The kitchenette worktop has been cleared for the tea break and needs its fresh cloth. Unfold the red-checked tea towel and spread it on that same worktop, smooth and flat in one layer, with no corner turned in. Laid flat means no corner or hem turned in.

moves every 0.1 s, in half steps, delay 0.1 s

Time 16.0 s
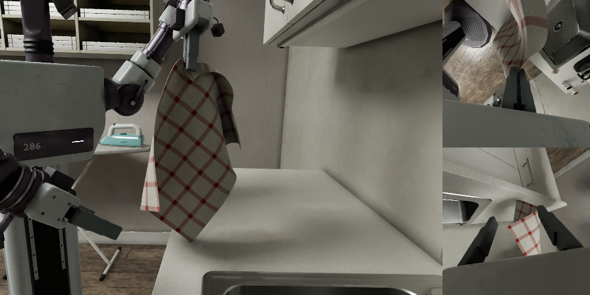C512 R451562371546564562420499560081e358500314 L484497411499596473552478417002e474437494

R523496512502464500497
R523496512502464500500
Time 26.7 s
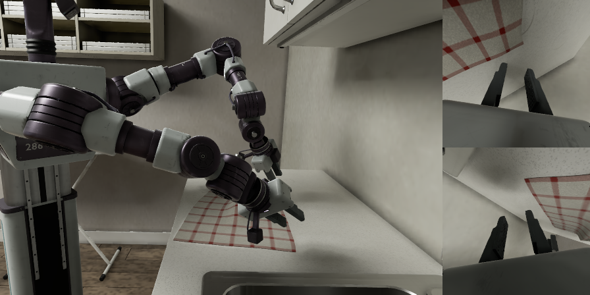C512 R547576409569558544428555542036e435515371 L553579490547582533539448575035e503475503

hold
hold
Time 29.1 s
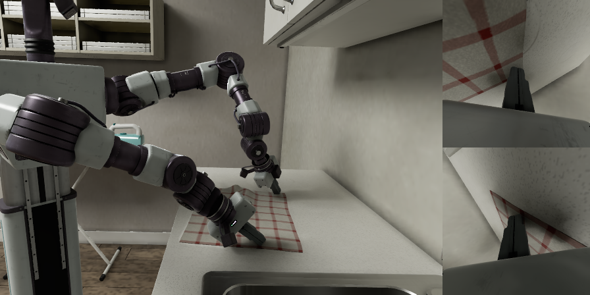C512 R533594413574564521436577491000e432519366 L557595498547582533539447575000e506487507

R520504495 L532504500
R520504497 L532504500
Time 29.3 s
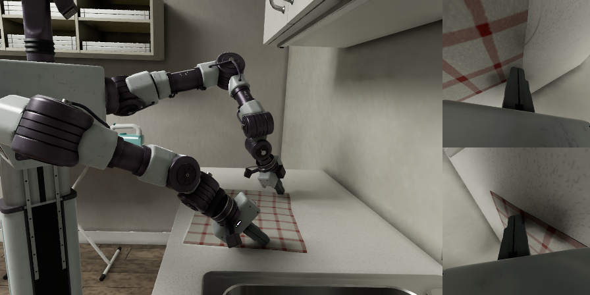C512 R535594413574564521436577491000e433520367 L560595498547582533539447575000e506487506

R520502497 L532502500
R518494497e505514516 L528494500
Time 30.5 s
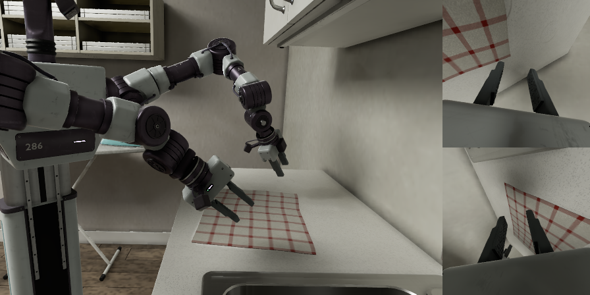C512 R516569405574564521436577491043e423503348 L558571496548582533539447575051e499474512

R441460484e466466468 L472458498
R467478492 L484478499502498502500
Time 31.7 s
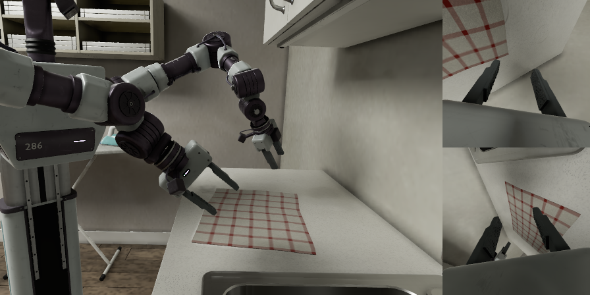C512 R507562402574564521436576490062e415495341 L553564496547582533539447575062e496469514

hold
hold
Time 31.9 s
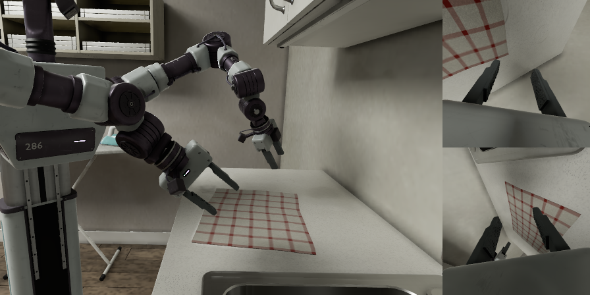C512 R507562402574564521436576490062e415495341 L553564496547582533539447575062e495469514

hold
hold
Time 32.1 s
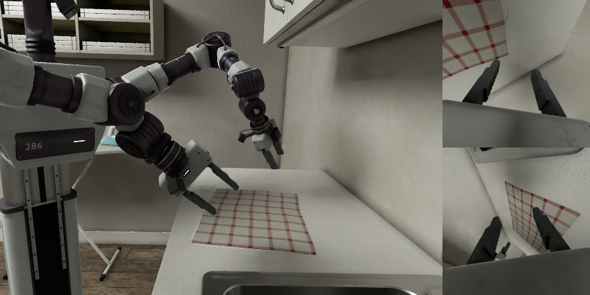C512 R506562402574564521436576490062e415495341 L553563496547582533539447575062e495469514

hold
hold
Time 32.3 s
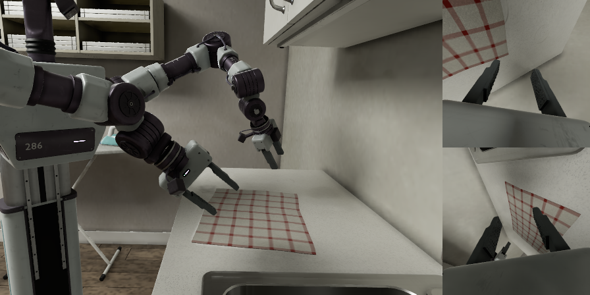C512 R507562402574564521436576490062e415495341 L553564496547582533539447575062e495469514

hold
hold
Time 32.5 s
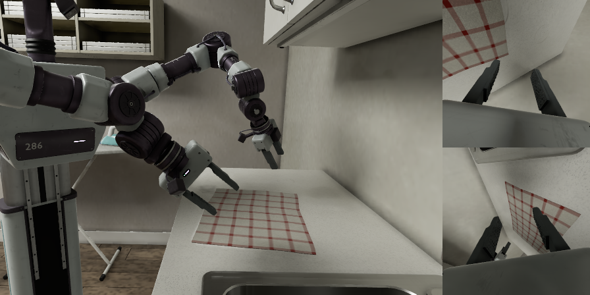C512 R507562402574564521436576490062e415495341 L553564496547582533539447575062e495469514

done
